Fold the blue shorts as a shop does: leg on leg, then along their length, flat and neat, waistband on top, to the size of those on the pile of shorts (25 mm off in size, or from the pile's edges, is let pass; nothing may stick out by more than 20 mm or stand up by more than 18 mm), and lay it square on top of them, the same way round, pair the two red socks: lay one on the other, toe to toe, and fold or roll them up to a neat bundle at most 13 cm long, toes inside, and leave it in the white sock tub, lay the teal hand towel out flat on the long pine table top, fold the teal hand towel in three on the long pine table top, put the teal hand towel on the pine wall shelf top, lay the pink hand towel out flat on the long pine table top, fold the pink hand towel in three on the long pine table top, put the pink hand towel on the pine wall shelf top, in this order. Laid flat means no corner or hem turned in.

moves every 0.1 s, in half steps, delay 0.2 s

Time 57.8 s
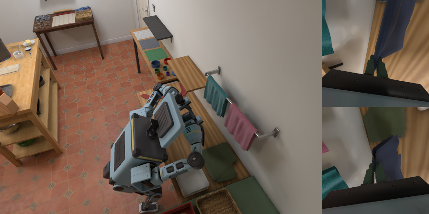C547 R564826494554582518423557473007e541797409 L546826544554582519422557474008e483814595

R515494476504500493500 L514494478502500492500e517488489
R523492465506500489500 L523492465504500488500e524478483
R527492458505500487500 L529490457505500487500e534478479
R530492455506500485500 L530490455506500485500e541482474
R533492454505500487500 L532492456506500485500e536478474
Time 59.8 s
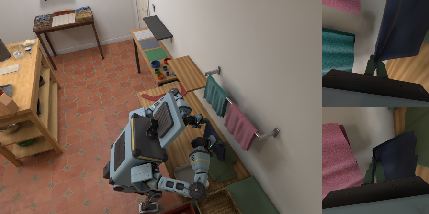C547 R595824454584546529456589485007e539810361 L578823504584545529457589486008e517805562

R539508464506500485500 L538504466506500485500e521502464
R540508462507500483500 L540506467506500485500e520500463
R541508465507500483500 L540508467504500484500
R541508465506500485500 L542510468506500485500
R540510467506502485500 L541510470506500485500
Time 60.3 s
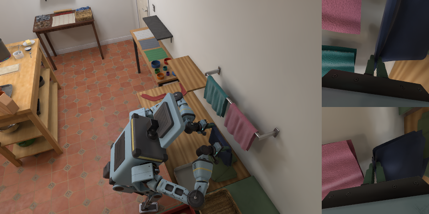C547 R607826443590531531471595490007e535817352 L590825493590531531471595490008e523806551

R535508473505502487500 L534508475505500487500
R526506480503500490500 L525506482504500488500
R513502489501500494500
L503498499
L499498502
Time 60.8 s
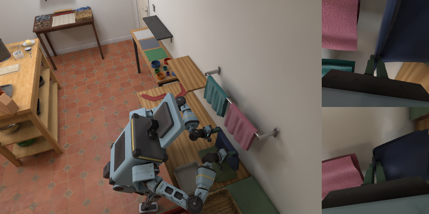C547 R615828437592521532480598493007e533822349 L598828487592520532481598493008e527809544

hold
hold
hold
hold
hold
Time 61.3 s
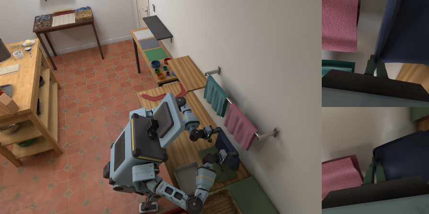C547 R615828437592521532480598493007e533823349 L598828487592521532481598493008e527809544

hold
hold
hold
hold
hold
